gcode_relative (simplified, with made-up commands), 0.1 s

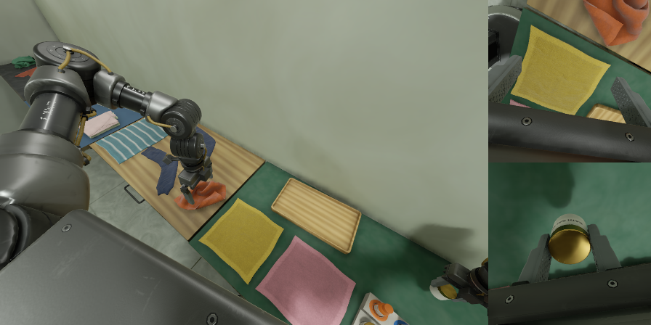R 475 -517 95, 1 0 -100, -35 -93 0, 44. L 401 330 259, 0 0 -100, 100 0 0, 110. Base. Head 25 48. Camera 123 33 816, 61 28 -75, 42 -91 0

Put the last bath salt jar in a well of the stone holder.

T1 G91 G1 X-21.1 Y-1.1 Z6.8 A0.0 B0.0 C0.0 S39.9
